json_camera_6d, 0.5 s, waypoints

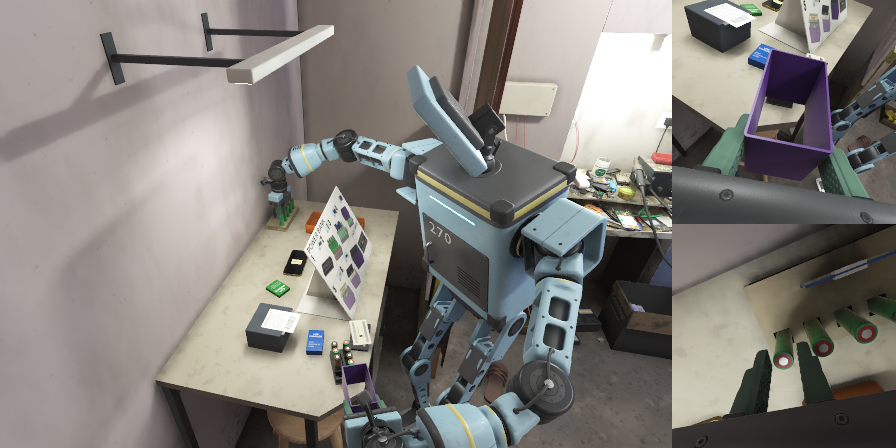R -236 -41 1710, 0 84 54, 36 -51 78, 26. L 58 406 895, -16 -5 99, 98 -10 16, 59. Base. Camera 973, -1 -84 -55
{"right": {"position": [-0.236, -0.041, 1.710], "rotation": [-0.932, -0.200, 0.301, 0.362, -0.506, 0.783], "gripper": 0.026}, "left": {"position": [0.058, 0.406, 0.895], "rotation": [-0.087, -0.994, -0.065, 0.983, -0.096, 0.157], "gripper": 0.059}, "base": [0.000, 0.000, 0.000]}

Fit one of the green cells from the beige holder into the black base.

{"right": {"position": [-0.236, -0.041, 1.711], "rotation": [-0.932, -0.201, 0.300, 0.361, -0.506, 0.783], "gripper": 0.009}, "left": {"position": [0.058, 0.406, 0.895], "rotation": [-0.087, -0.994, -0.066, 0.983, -0.097, 0.158], "gripper": 0.050}, "base": [0.000, 0.000, 0.000]}
